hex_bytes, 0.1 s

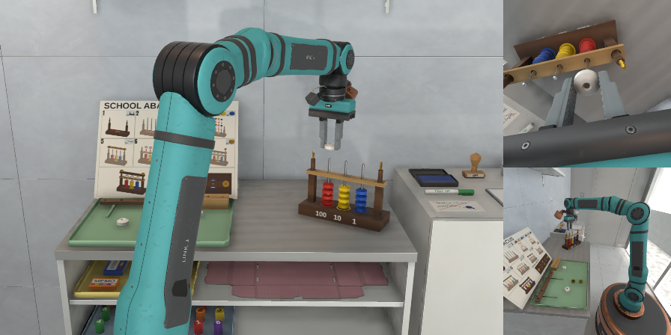R 207 398 1413, 0 100 0, -85 0 52, 28. Camera 599, 0 31 95, 100 0 0

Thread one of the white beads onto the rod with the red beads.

8037FE85D800800800FFF
